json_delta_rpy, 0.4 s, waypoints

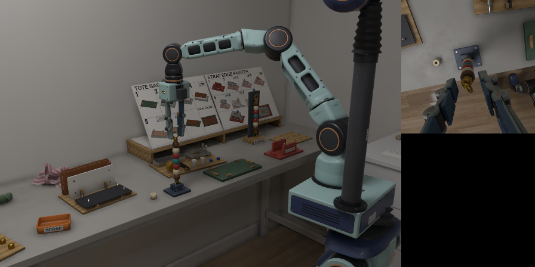R 557 199 237, 1 0 -100, -6 -100 0, 36. Base. Camera -505 1171 677, 66 -69 -30, -72 -69 -1

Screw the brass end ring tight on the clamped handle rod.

{"arm": {"position": {"x": 0.6, "y": 0.9, "z": -0.3}, "rotation": {"roll": 0.0, "pitch": 0.0, "yaw": 1.3}, "grip": 0.00}}
